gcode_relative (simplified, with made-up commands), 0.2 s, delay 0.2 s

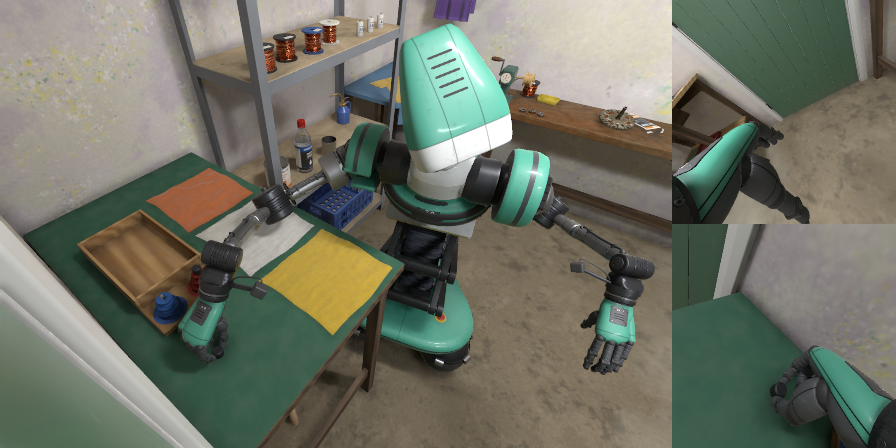R 715 -336 796, 0 0 -100, 100 -10 0, 7, tips 15 31 124, 16 62 125, 7 44 66, -10 41 58, -21 40 53. L 311 459 684, 0 0 -100, -100 0 0, 96, tips 15 12 123, 21 -106 124, 4 -106 125, -13 -107 122, -28 -104 102. Base. Camera 930 43 1488, -67 -29 -68, -38 92 -1

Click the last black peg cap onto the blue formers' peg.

T1 G91 G1 X0.2 Y0.0 Z9.9 A0.0 B0.0 C0.0 S0.0
